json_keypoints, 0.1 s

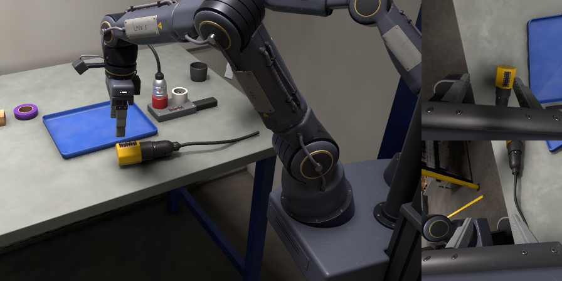R 415 219 206, -60 45 -66, 75 3 -66, 66. L 332 541 151, 0 11 -99, 100 -3 0, 76. Camera -620 667 732, 78 -29 -55, -33 -94 4
{"right": {"points": [486.9, 165.8, 285.9, 382.5, 218.0, 234.7, 447.2, 220.9, 178.0]}, "left": {"points": [331.5, 527.2, 270.1, 379.6, 539.1, 150.8, 284.1, 542.3, 150.9]}}

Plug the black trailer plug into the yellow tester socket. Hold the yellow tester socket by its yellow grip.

{"right": {"points": [487.0, 166.0, 285.7, 382.6, 218.3, 234.6, 447.3, 221.1, 177.8]}, "left": {"points": [327.6, 529.5, 274.7, 375.2, 541.4, 155.3, 279.8, 544.5, 155.7]}}
